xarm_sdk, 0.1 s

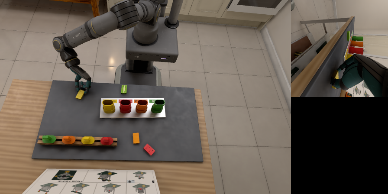R 418 -288 23, 68 -17 -72, 25 97 1, 12, tips 13 22 104, 13 57 105, 5 37 59. Base. Camera 805 -59 782, -44 8 -90, -2 100 10
arm.set_servo_cartesian([418.2, -288.3, 23.0, 179.0, 44.1, 164.5])
arm.set_gripper_position(131)
arm.move_thumb(12.7, 21.6, 104.3)
arm.move_index(12.6, 56.5, 105.2)
arm.move_middle(5.2, 36.8, 59.5)
base.move(0.0, 0.0, 0.0)

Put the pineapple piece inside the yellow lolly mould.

arm.set_servo_cartesian([419.5, -285.8, 47.7, 182.7, 44.4, 170.2])
arm.set_gripper_position(0)
arm.move_thumb(12.8, 25.2, 103.8)
arm.move_index(12.9, 53.1, 104.6)
arm.move_middle(5.2, 36.7, 59.7)
base.move(0.1, 0.1, 0.0)
